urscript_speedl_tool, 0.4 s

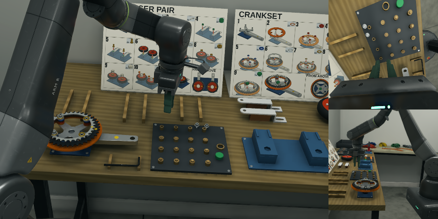R 48 639 932, 0 100 0, -24 0 -97, 19. Base. Camera 737, 3 57 82, 100 -5 0

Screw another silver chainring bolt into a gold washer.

speedl(in_tool([0.164, -0.100, 0.058, -0.01, -0.01, -0.57]), a=5)
rq_move(212)
set_base([0.000, 0.000, 0.000])
